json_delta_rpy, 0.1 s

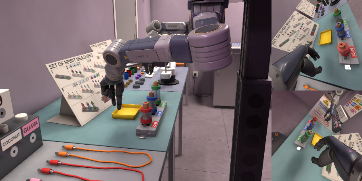R 347 -149 173, 0 1 -100, 11 99 1, 30, tips 15 25 124, 23 69 126, 6 70 125, -10 41 66, -21 39 60. L 392 270 133, 1 -1 -100, -50 87 -1, 30, tips 15 -24 124, 24 -69 126, 6 -70 125, -10 -40 66, -21 -39 60. Base. Camera 98 1115 447, 24 -93 -28, -97 -24 -4

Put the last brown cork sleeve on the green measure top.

{"right": {"position": {"x": 7.8, "y": -20.5, "z": -5.3}, "rotation": {"roll": 0.4, "pitch": 0.0, "yaw": -3.4}}}
